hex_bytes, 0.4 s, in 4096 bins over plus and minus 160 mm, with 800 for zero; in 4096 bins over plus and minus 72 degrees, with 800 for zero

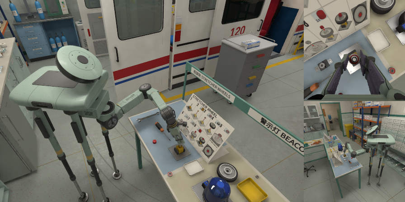R 179 968 809, 41 91 -4, -10 0 -100, 31. Base. Camera 1102, -1 62 78, 100 1 0

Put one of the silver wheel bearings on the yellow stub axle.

8008008008008048019CF800800800
